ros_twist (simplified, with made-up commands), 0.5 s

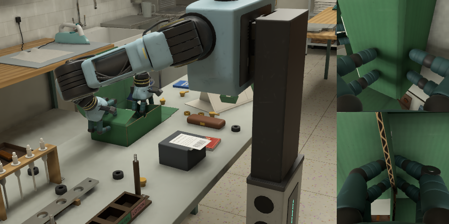R 506 -228 19, 0 0 -100, -2 100 0, 0, tips 19 -5 130, 19 8 131, -19 7 128, -19 -5 127. L 509 -10 76, 0 -67 -74, 0 74 -67, 41, tips 19 28 113, 19 -28 113, -19 -28 113, -19 29 113. Base. Camera -419 1114 662, 48 -80 -36, -86 -50 -4

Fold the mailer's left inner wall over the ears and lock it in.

right_twist: {linear: {x: 0.000, y: -0.001, z: 0.000}, angular: {x: 0.00, y: 0.00, z: 0.00}}
right_gripper: {position: 0.000}
right_thumb: {thumb_x: 0.000, thumb_y: 0.000, thumb_z: 0.000}
right_index: {index_x: 0.000, index_y: 0.000, index_z: 0.000}
right_middle: {middle_x: 0.000, middle_y: 0.000, middle_z: 0.000}
right_ring: {ring_x: 0.000, ring_y: 0.000, ring_z: 0.000}
left_twist: {linear: {x: -0.013, y: 0.009, z: -0.040}, angular: {x: 0.53, y: 0.01, z: 0.04}}
left_gripper: {position: 0.032}
left_thumb: {thumb_x: 0.000, thumb_y: -0.013, thumb_z: -0.006}
left_index: {index_x: 0.000, index_y: 0.010, index_z: -0.008}
left_middle: {middle_x: 0.000, middle_y: 0.007, middle_z: -0.004}
left_ring: {ring_x: 0.000, ring_y: -0.010, ring_z: -0.007}
cmd_vel: {linear: {x: 0.000, y: 0.000}, angular: {z: 0.000}}
